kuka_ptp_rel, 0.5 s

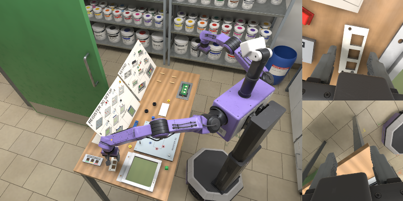R joints 125 -9 -25 69 50 -74 82, 612 -317 133, 0 0 -100, -99 -10 0, 62. L joints 137 61 -22 57 -5 -68 -75, 370 732 40, 0 0 -100, -71 -70 0, 58. Torso joints 791. Base. Camera -258 855 1321, 51 -36 -78, -62 -78 -4

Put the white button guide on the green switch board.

R: PTP_REL {A1 0.11, A2 -0.08, A3 0.01, A4 0.17, A5 0.00, A6 0.07, A7 -0.04}
L: PTP_REL {A1 -3.52, A2 0.77, A3 2.56, A4 -1.26, A5 0.10, A6 0.88, A7 -0.66}
